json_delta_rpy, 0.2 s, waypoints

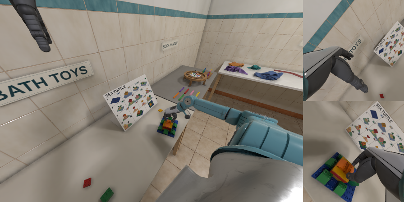R 410 -463 73, 0 0 -100, 87 50 0, 15, tips 15 26 124, 15 67 125, 7 45 63. L 472 -32 598, 0 0 -100, -100 0 0, 96, tips 15 12 123, 21 -106 124, 4 -106 125. Base. Camera 110 -54 634, 61 -50 -62, -63 -77 0

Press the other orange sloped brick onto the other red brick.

{"right": {"position": {"x": 0.1, "y": 2.3, "z": -2.4}, "grip": 0.00, "thumb": {"thumb_x": 1.8, "thumb_y": 13.3, "thumb_z": -2.9}, "index": {"index_x": 1.9, "index_y": -12.8, "index_z": -3.1}, "middle": {"middle_x": 0.0, "middle_y": -0.9, "middle_z": 0.0}}, "left": {"position": {"x": -0.6, "y": -0.4, "z": 0.0}, "rotation": {"roll": 0.1, "pitch": 0.1, "yaw": 0.1}}, "base": {"forward": 0.0, "left": -0.3, "turn_left": 0.0}}
